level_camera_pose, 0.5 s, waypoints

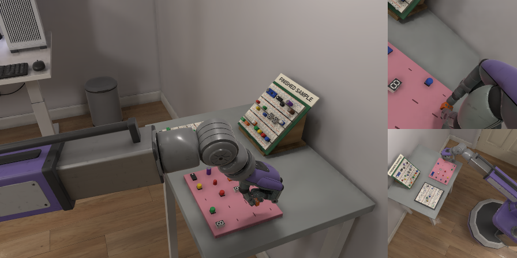R 135 518 484, 0 100 0, 93 0 36, 0, tips 15 40 122, 16 61 122, 6 34 78, -8 31 72, -17 31 64. Camera 1379, 0 56 83, 100 1 0
R534629371500600500593500536000t500500500i500500500m500500500r500500500l500500500

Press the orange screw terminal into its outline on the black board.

R507627410500600500594500534000t500504499i500496499m500500501r500500499l501500501
